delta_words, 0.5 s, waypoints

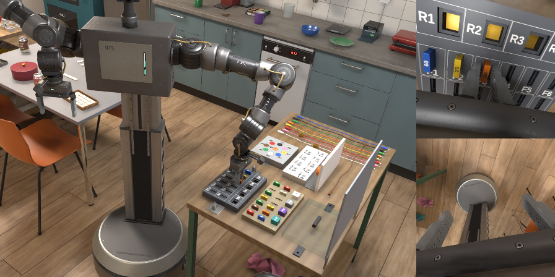R -513 814 1364, 0 100 0, -100 0 9, 110. L 199 1150 1426, 0 100 0, -58 0 -82, 17. Base. Camera 1169, 3 55 83, 100 -6 0

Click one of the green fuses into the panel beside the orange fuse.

R right 0 L right 1 up 18 near 1 tipaway 0 open 4 B500500500
